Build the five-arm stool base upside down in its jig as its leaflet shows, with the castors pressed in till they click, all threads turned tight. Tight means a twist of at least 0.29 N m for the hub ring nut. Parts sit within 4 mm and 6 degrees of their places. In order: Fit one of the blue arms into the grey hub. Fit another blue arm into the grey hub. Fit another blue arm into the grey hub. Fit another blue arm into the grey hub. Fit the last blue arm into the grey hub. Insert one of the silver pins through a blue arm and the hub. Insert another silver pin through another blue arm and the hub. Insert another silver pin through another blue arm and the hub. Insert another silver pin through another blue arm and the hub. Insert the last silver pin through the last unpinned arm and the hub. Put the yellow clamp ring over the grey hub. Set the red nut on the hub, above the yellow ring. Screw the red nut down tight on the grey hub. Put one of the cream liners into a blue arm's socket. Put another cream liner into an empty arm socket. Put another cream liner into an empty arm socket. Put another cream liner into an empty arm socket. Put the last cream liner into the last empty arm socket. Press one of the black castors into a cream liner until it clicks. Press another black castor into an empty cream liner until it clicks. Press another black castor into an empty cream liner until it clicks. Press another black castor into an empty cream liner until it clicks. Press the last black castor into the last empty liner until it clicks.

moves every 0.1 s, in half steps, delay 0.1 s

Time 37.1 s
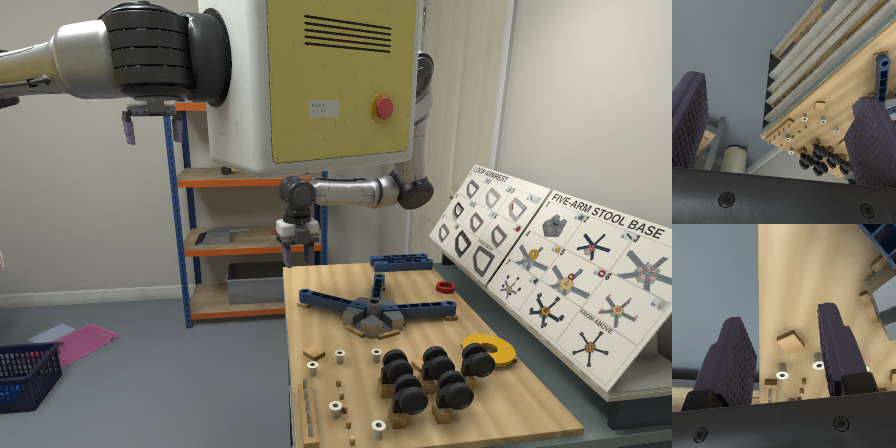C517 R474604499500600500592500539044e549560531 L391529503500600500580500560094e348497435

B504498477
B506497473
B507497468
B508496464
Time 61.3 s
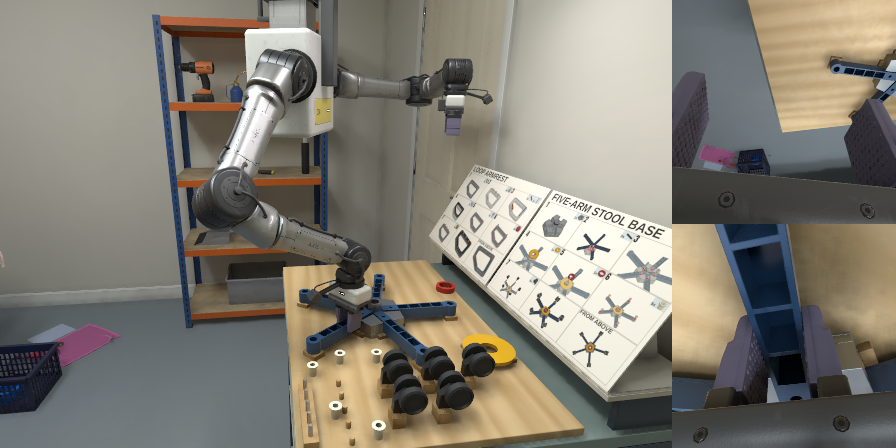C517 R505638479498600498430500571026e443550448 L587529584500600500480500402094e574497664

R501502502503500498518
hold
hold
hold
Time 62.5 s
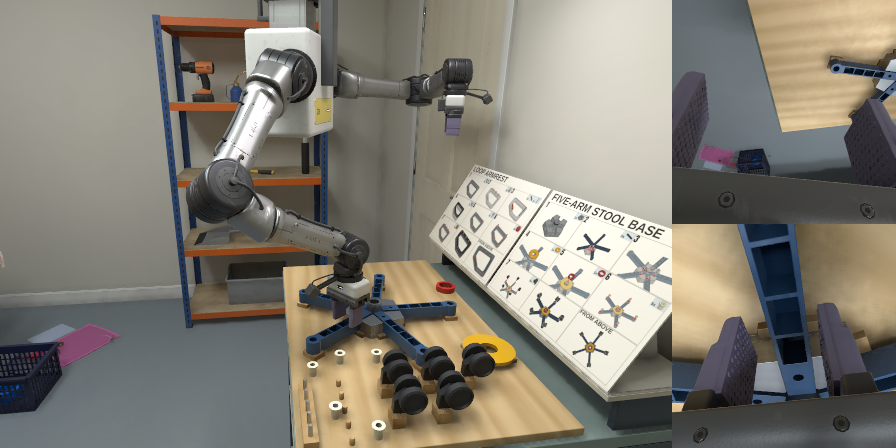C517 R503630475500600500428500570043e441542442 L587529584500600500480500402094e574497664

R463478414500488500500
R462490408500486500500
R460496406500486500500
R461498403500486500500
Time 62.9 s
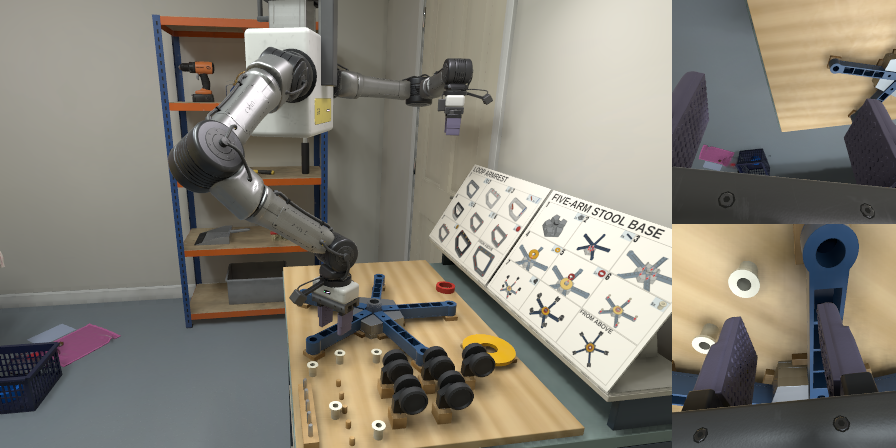C517 R495627455500600500422500562043e441524432 L587529584500600500480500402094e574497664

R462500405500486500500
R462502408500488500500
R462506412500488500500
R469508426500490500500
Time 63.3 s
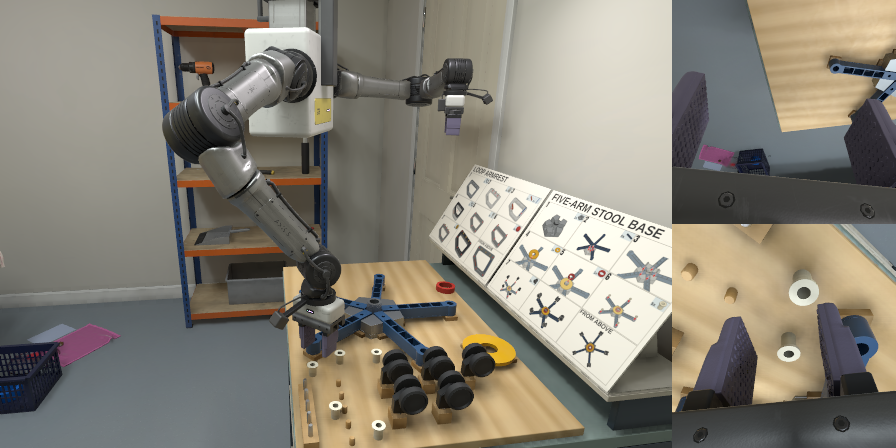C517 R486627435500600500416500554043e443512428 L587529584500600500480500402094e574497664

R479512447500492500500
R489516473
R496518493
R498512501
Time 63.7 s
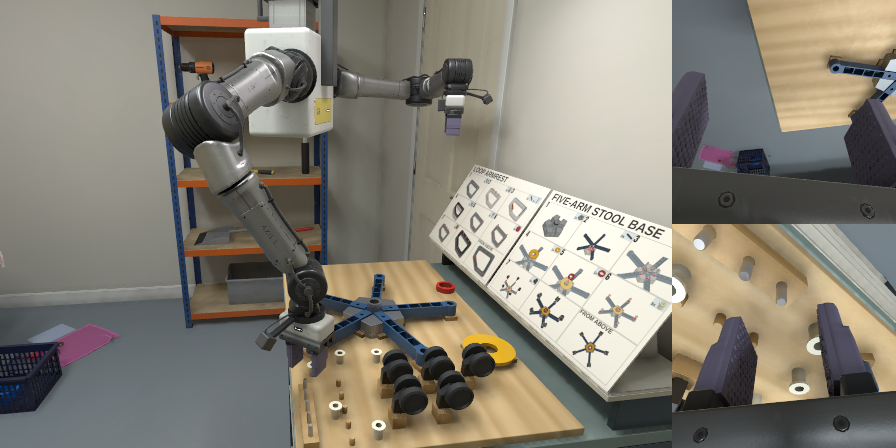C517 R483630427500600500414500551043e442513428 L587529584500600500480500402094e574497664

hold
hold
hold
hold
R500512500500500500476
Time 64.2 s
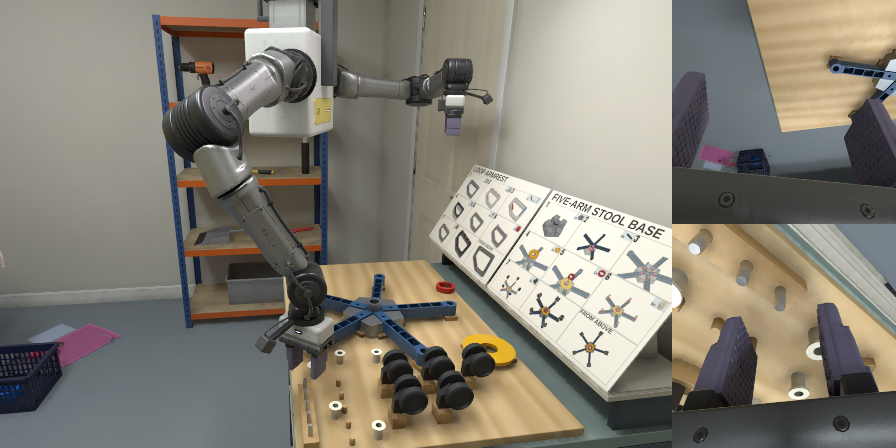C517 R483631428500600500414500551043e442514428 L587529584500600500480500402094e575497664

R502522499
R501526502
R501522502
R500514500
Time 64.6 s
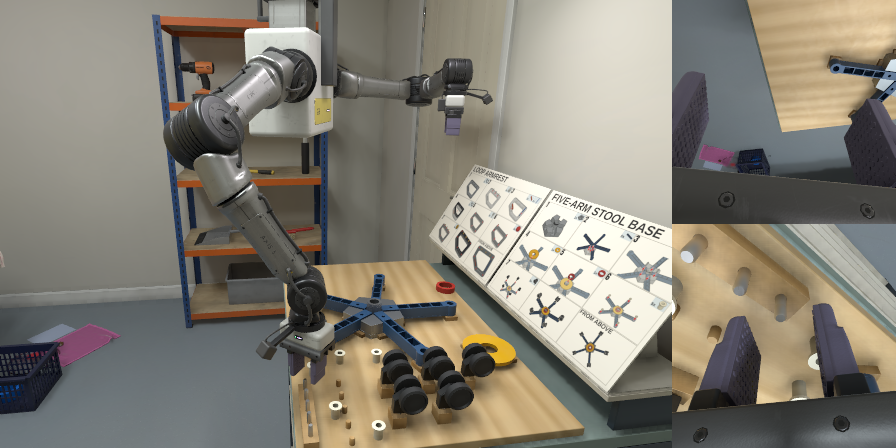C517 R484635428500600500414500551029e442519430 L587529584500600500480500402094e575497664

hold
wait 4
R500500500500500500480
hold
hold
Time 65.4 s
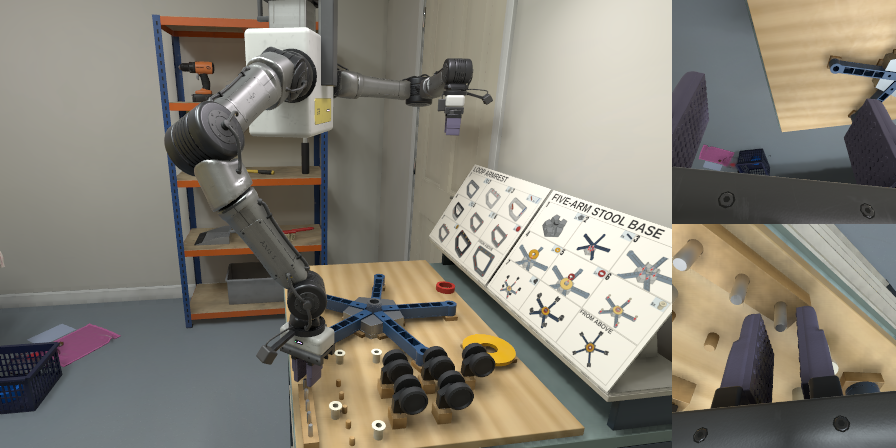C517 R484636428500600500414500551019e441520431 L587529584500600500480500402094e575497664

hold
hold
hold
hold
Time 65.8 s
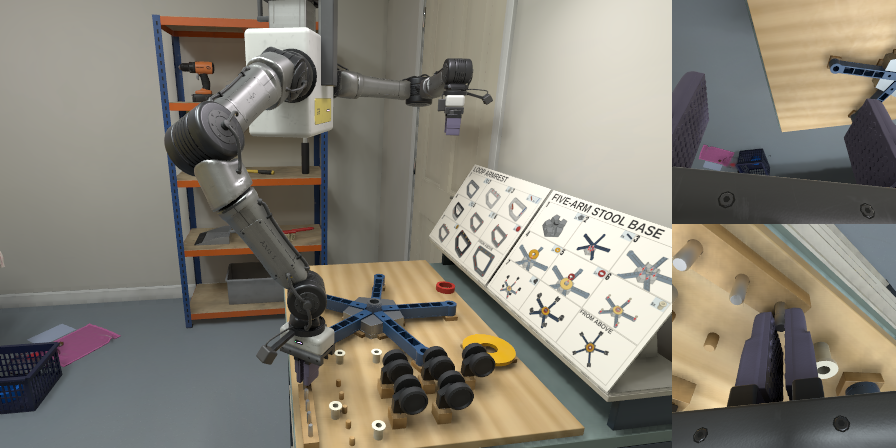C517 R484636428500600500414500551006e441520431 L587529584500600500480500402094e575497664

R499498498
R499490498
R500478500
R502458503
R508434512
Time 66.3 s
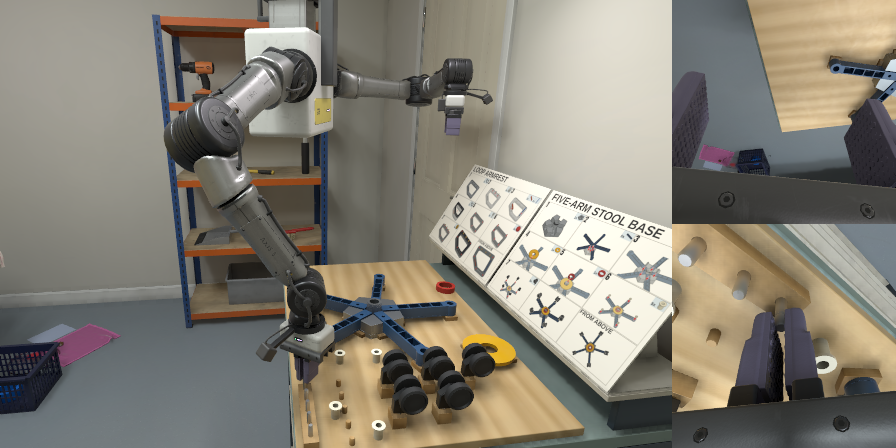C517 R484633428500600500414500551006e442515429 L587529584500600500480500402094e575497664

R524424528500504500500
R539434551501510502500
R553454571503512501500
R559472581502512499500
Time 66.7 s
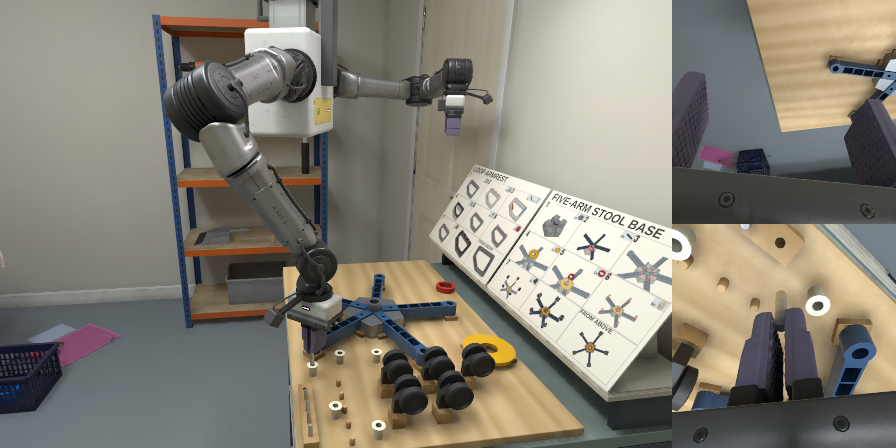C517 R490618436499600500417500555006e446505426 L587529584500600500480500402094e574497664

R562486584500514500500
R564498584500514500500
R564504584500514500500
R564508584500514500500
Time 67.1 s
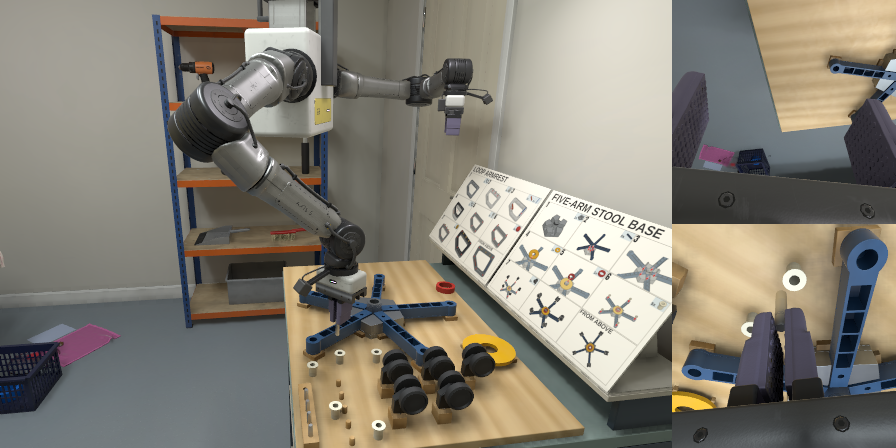C517 R503616454500600500423500563006e445521430 L587529584500600500480500402094e575497664

R563512583500514500500
R562514584501514497500
R562512584501514497500
R562514584500514500500e540594560
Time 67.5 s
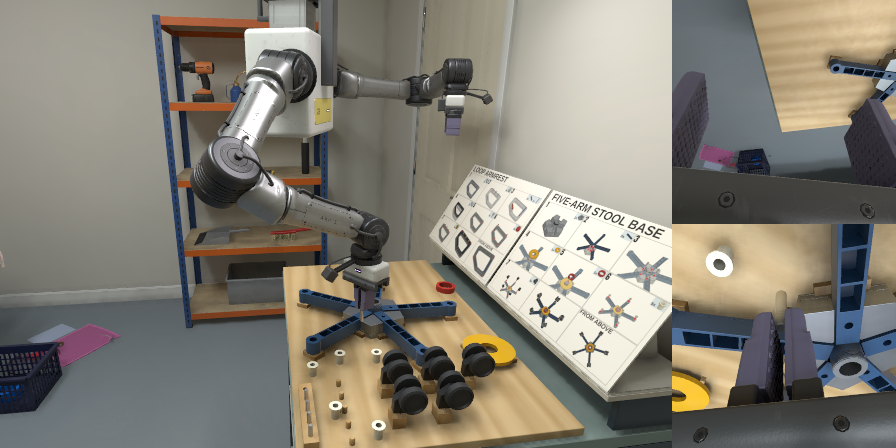C517 R517618472500600500430500571006e451542440 L587529584500600500480500402094e575497664

R557516573500512500500
R545516559500510500500
R527516537500506500500
R510520515
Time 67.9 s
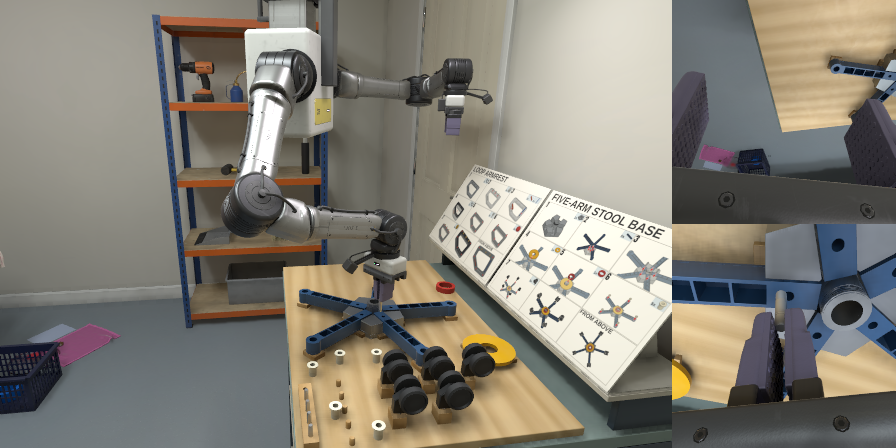C517 R528621487500600500436500577006e458556450 L587529584500600500480500402094e575497664

R501516502
R499508498
hold
hold
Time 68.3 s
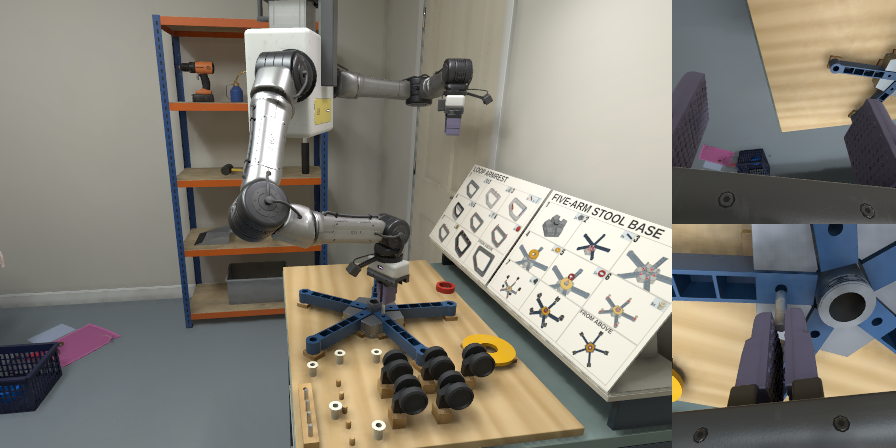C517 R529624487500600500436500577006e459557451 L587529584500600500480500402094e575497664

hold
R500504500
R500510500502500499500
R500516500
R499518498
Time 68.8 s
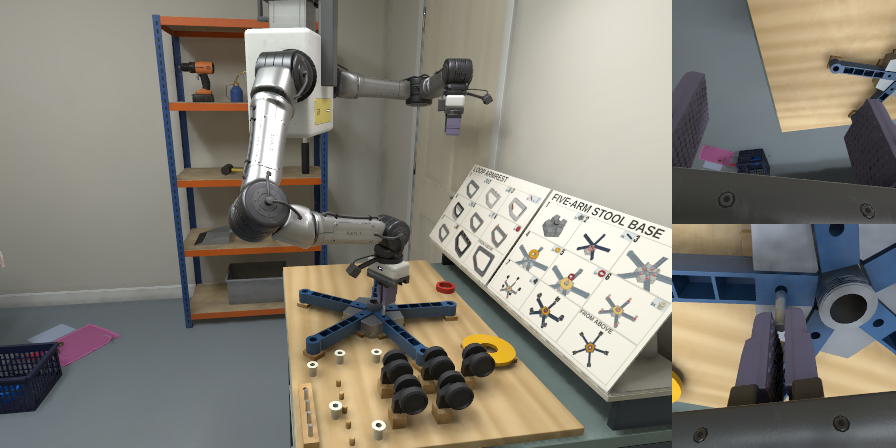C517 R529625487501600501436500577006e458558452 L587529584500600500480500402094e575497664

R500522500
R500528500
R500526500
R500518500
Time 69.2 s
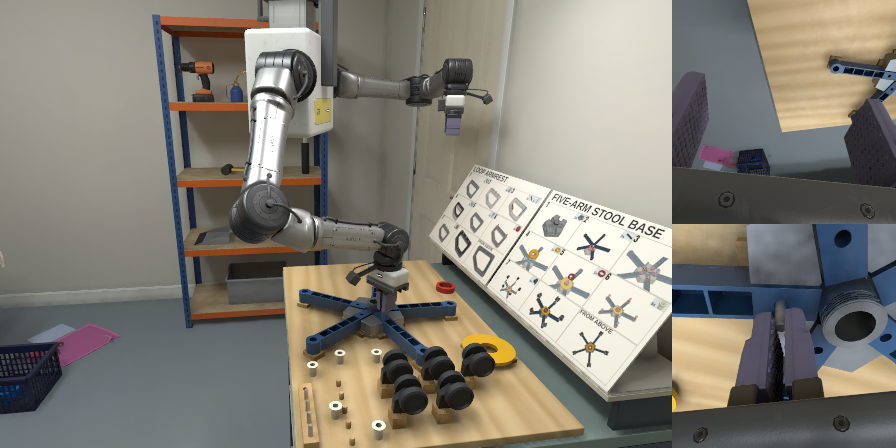C517 R529631487500600501436500577006e459559454 L587529584500600500480500402094e575497664

R500512500
R500510500
R500506500
hold
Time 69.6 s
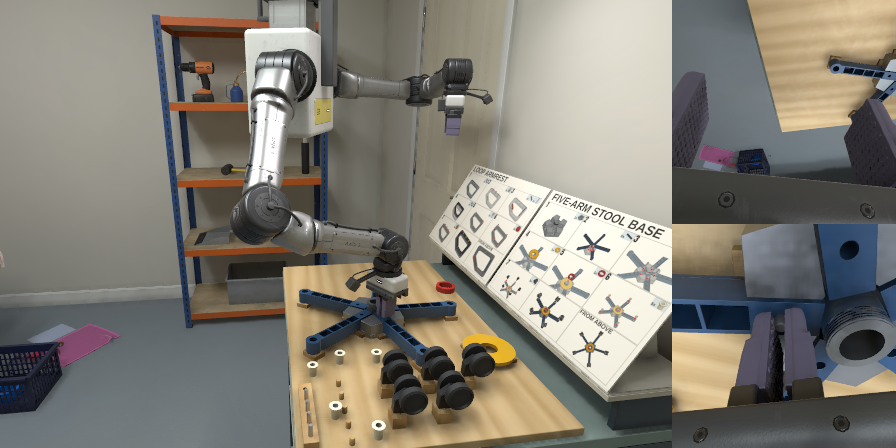C517 R529634487501600501436500577006e459560455 L587529584500600500480500402094e575497664

hold
R500500500500500500514
hold
hold
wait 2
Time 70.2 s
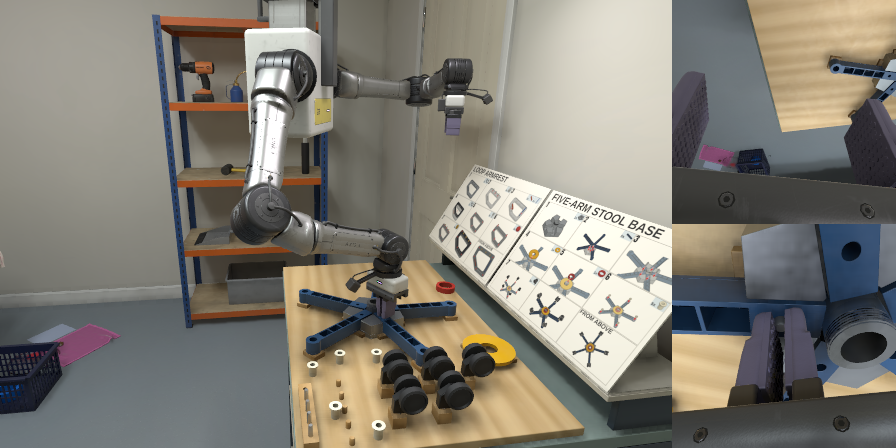C517 R529634487501600501436500577015e459560455 L587529584500600500480500402094e575497664

hold
R498494497
R494482492
R481478472500498500500
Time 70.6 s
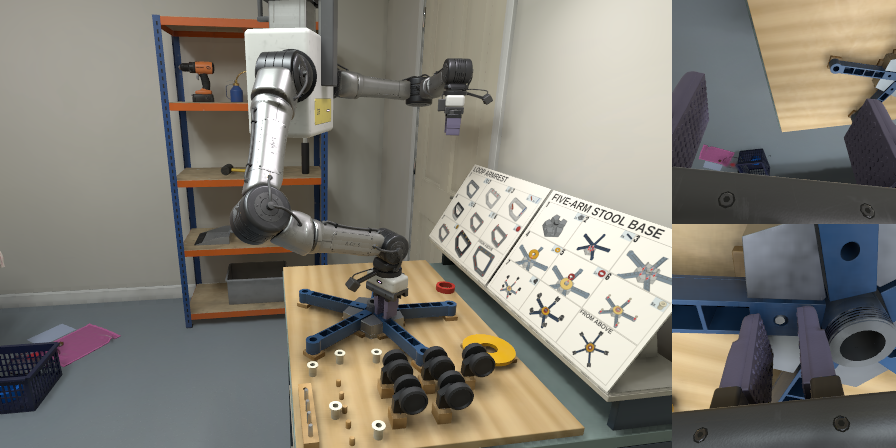C517 R528632487501600501436500577020e458559453 L587529584500600500480500402094e575497664

R464480443500494500500
R447486418500490500500
R440490408500490500500
R440494408500490500500
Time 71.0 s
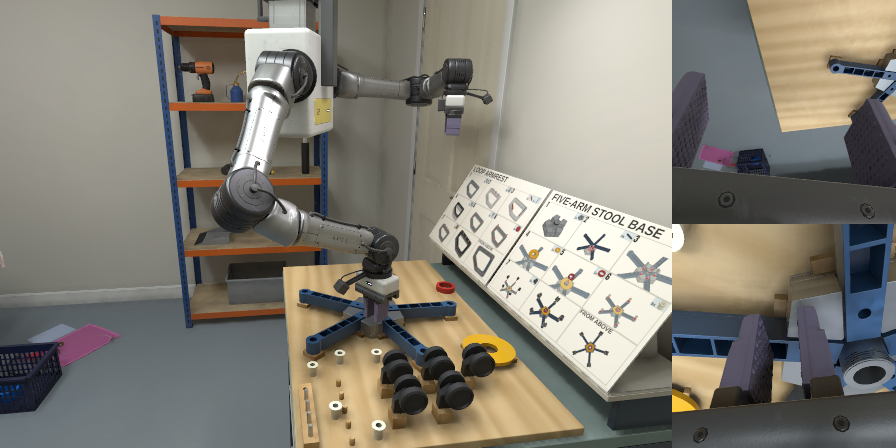C517 R518629471501600501432500573020e450546443 L587529584500600500480500402094e575497664

R440496408498490501500
R439496406498490501500
R440496408500488500500
R439496406500488500500
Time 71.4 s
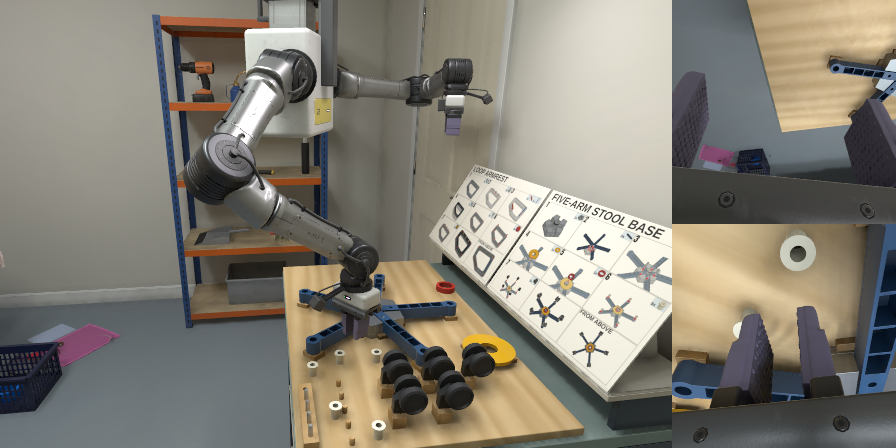C517 R505628451500600500426500567020e444529434 L587529584500600500480500402094e575497664

R439498406500490500500
R440500408500490500500
R440500408498490501500
R446502416498492501500
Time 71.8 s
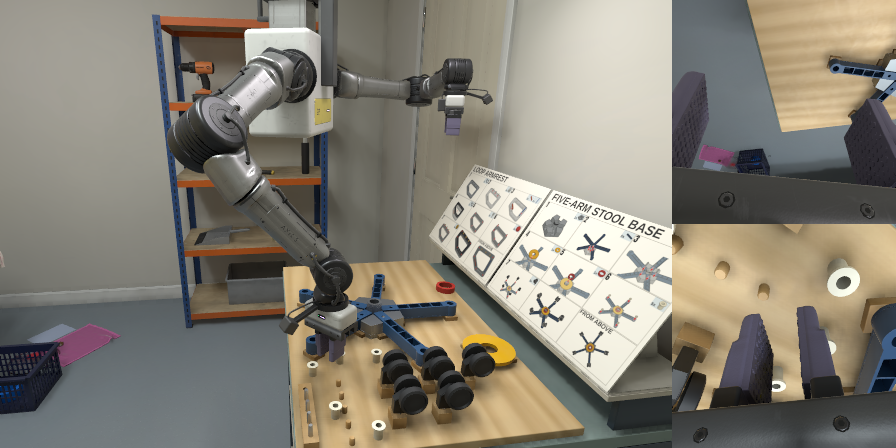C517 R492627430500600500421500561020e443515428 L587529584500600500480500402094e575497664

R453506430501492502500
R470512455
R487518480500498500500
R497518499
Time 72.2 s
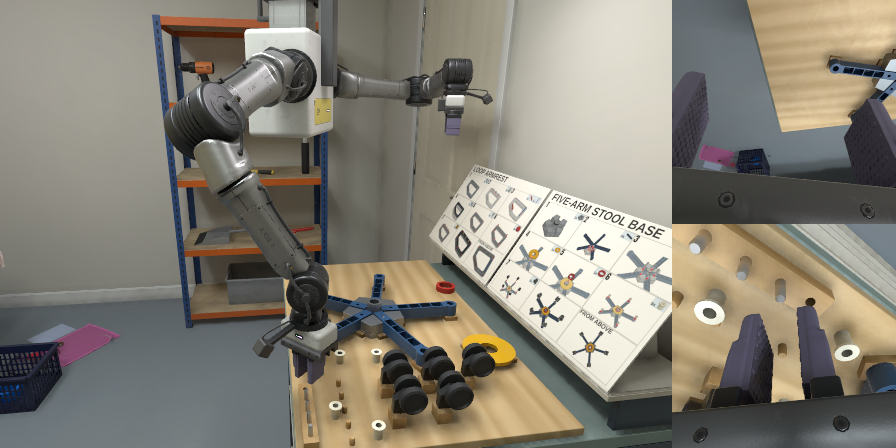C517 R485630420500600501419500558020e443514428 L587529584500600500480500402094e575497664

hold
hold
R501500497
hold
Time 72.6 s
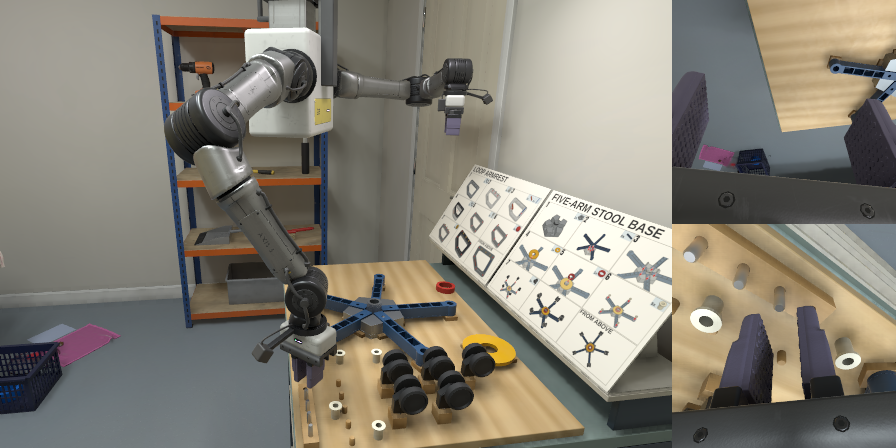C517 R485631420500600500419500558020e443515429 L587529584500600500480500402094e575497664

hold
R500510500
R502520499
R501524502
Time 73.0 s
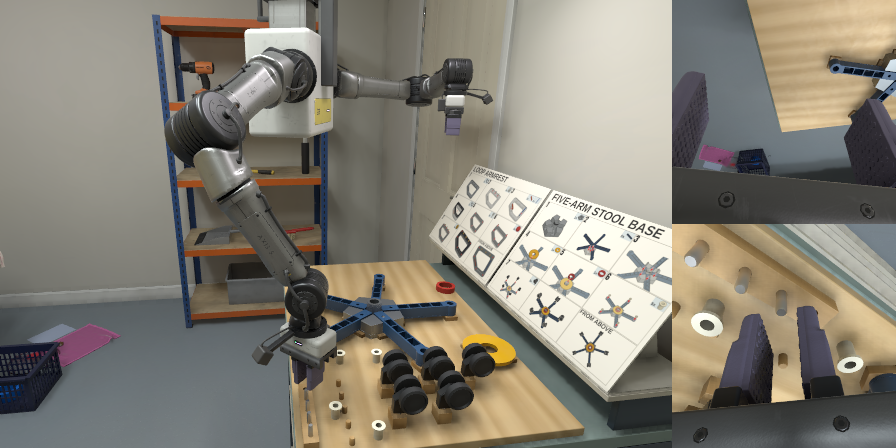C517 R485633420500600501419500558020e442518429 L587529584500600500480500402094e575497664

R500522500
R500514500
hold
hold
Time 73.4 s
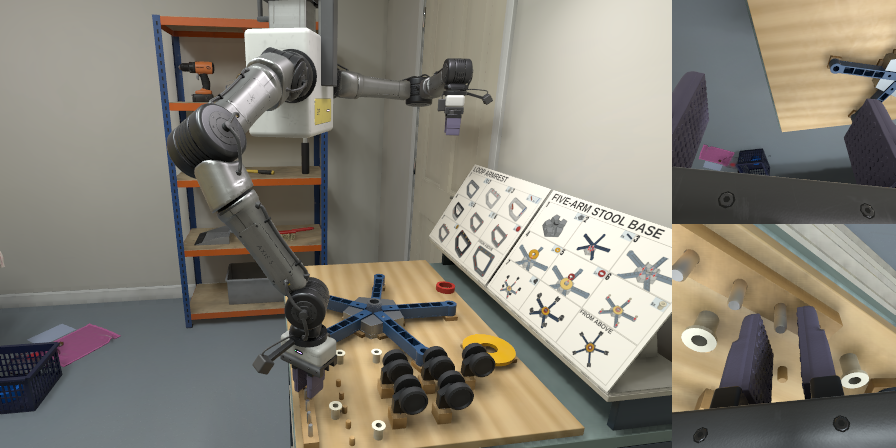C517 R485636420500600500419500558020e442521431 L587529584500600500480500402094e575497664

hold
R500500500500500500480
hold
hold
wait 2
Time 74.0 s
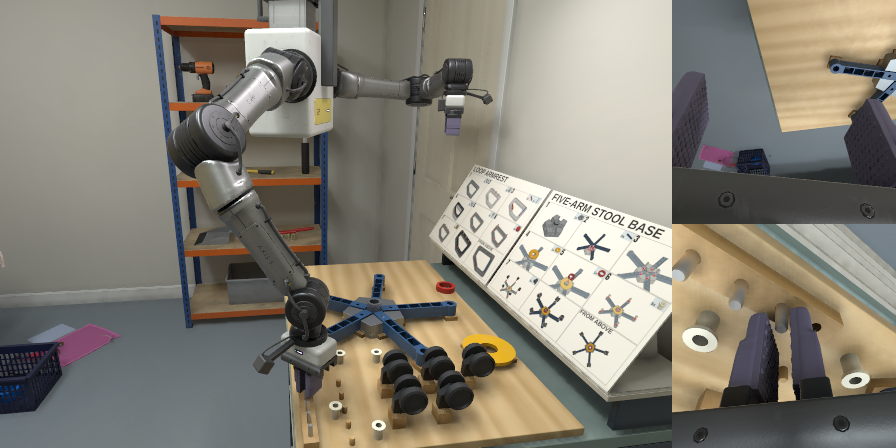C517 R485636420500600500419500558007e442521431 L587529584500600500480500402094e575497664

hold
hold
R500498500
R500496500
R500486500
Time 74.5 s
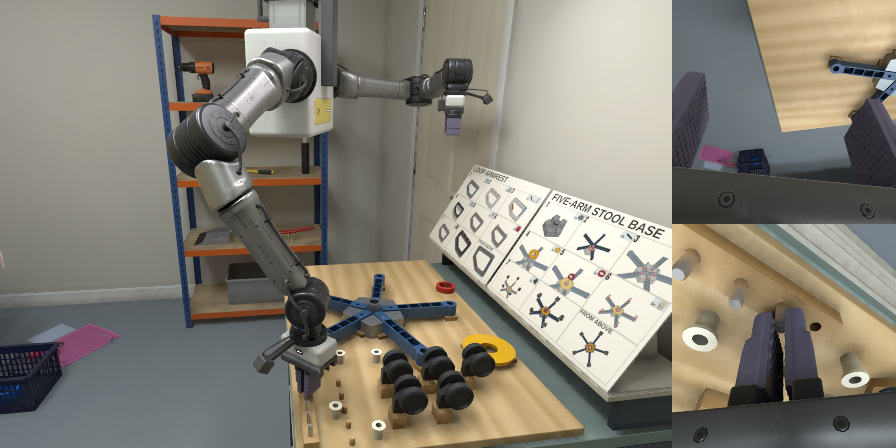C517 R485636420500600500419500558006e442521430 L587529584500600500480500402094e575497664

R500470500
R503444505
R509426513
R524424535
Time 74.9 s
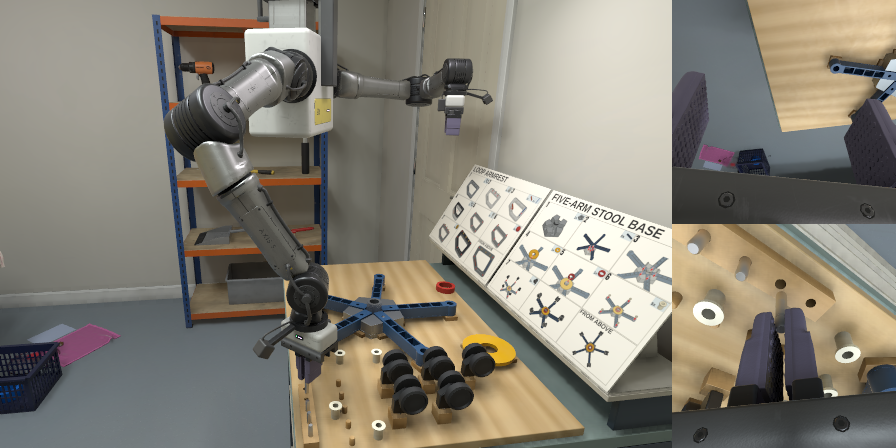C517 R486625421500600500419500558006e444508427 L587529584500600500480500402094e575497664

R536432557
R544452576
R551470582
R554484587500500500500
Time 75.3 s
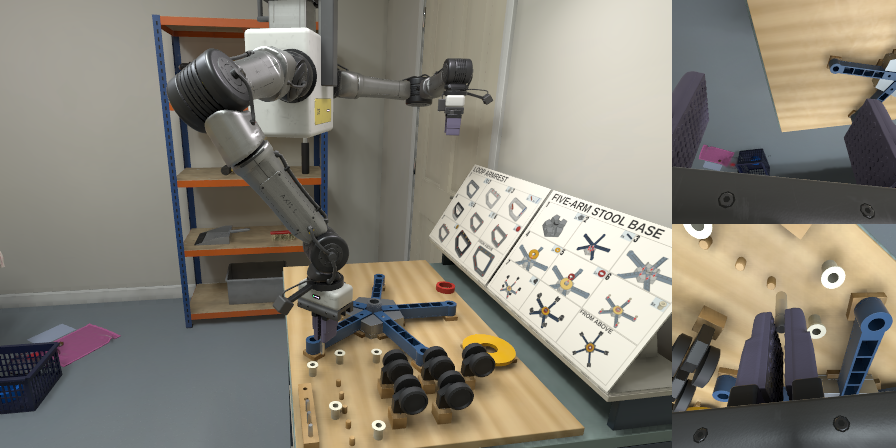C517 R495614436500600500419500558006e447502425 L587529584500600500480500402094e575497664

R555494588
R555502588
R555506588e494600531
R555510588
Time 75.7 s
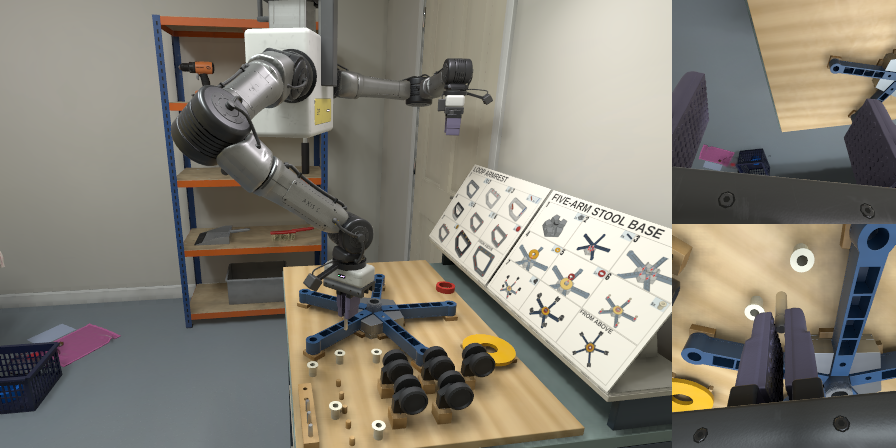C517 R507613455500600500419500558006e445520430 L587529584500600500480500402094e575497664

R554512587
R554514587
R554514587
R555516588
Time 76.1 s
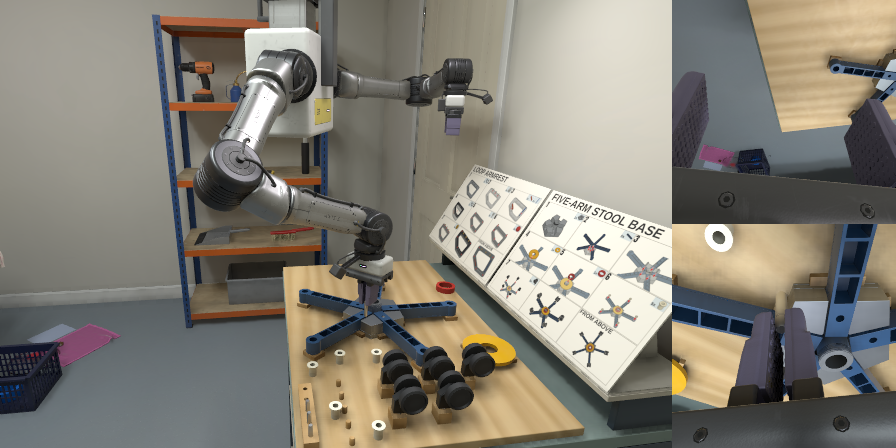C517 R519616474500600500419500558006e451541439 L587529584500600500480500402094e575497664

R555516588
R554516587
R551516582
R543516567
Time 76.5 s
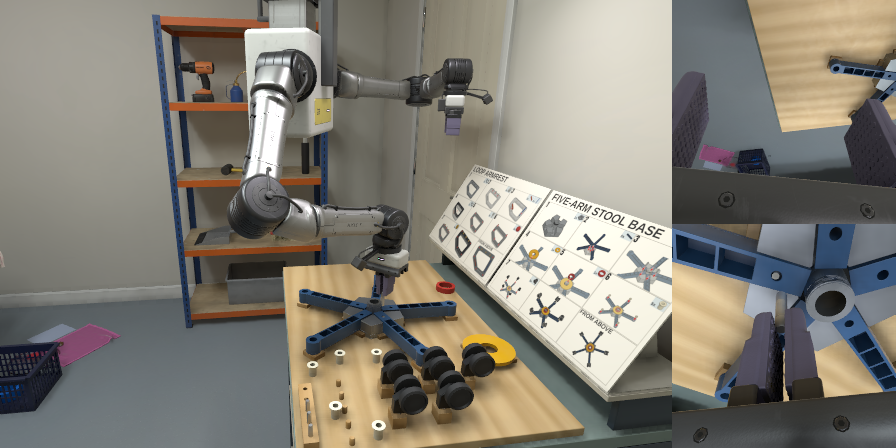C517 R531620493500600500419500558006e462558452 L587529584500600500480500402094e575497664

R531518549
R514520524
R503518508
R500510500
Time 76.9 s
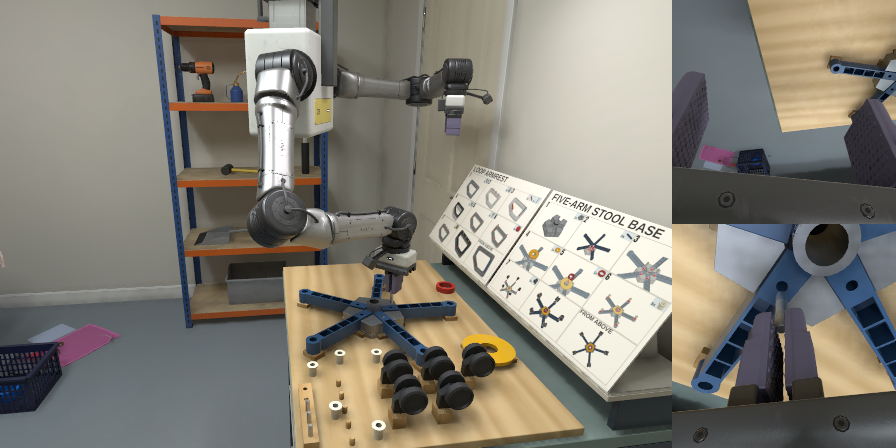C517 R535624500500600500419500558006e466563458 L587529584500600500480500402094e575497664

R499504498
hold
hold
R500506500502500499500
R500512500
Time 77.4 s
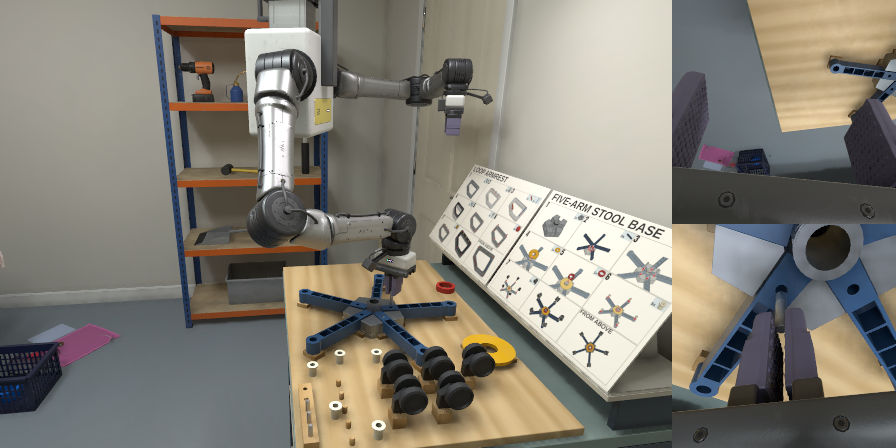C517 R535624500500600500419500558006e466563458 L587529584500600500480500402094e575497664

R500514500502500499500
R500516500
R499524498
R500528500
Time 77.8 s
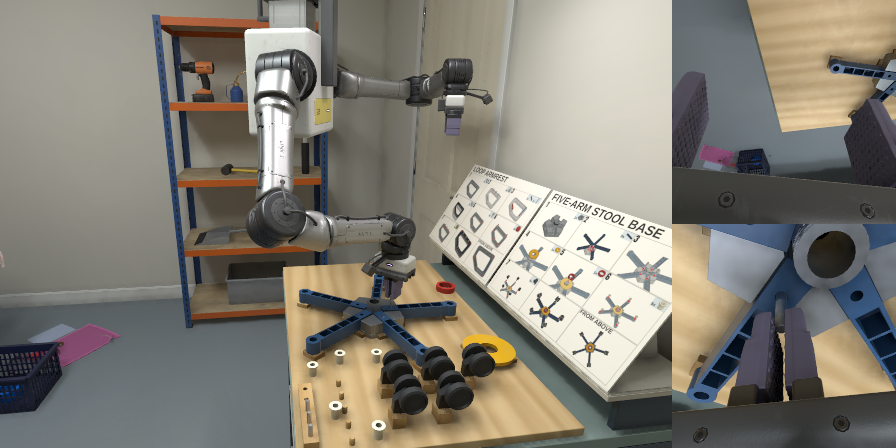C517 R535628500501600501419500558006e466564459 L587529584500600500480500402094e575497664

R500524500
R500518500
R500514500
R500510500
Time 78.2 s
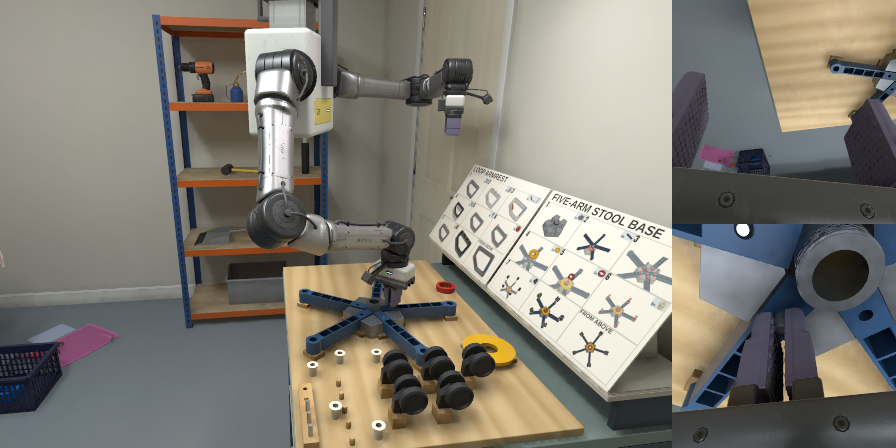C517 R535633499501600501419500558006e466565460 L587529584500600500480500402094e575497664

hold
R500502500
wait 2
R500500500500500500514
hold
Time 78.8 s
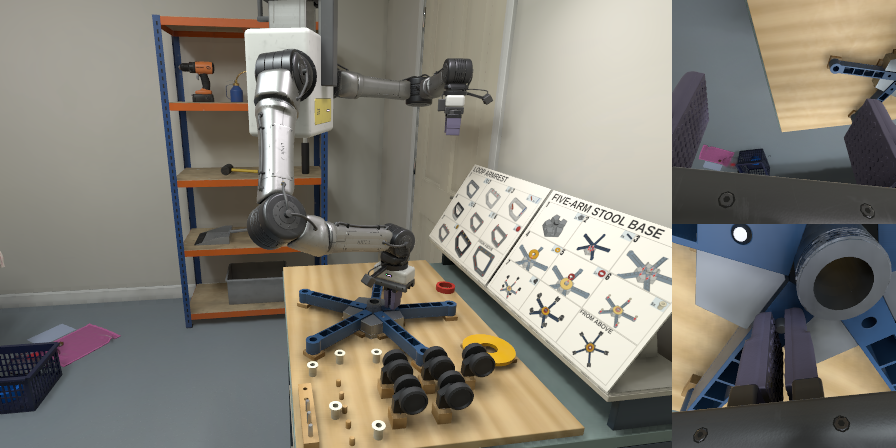C517 R535634500501600501419500558006e466565461 L587529584500600500480500402094e575497664

hold
hold
hold
hold
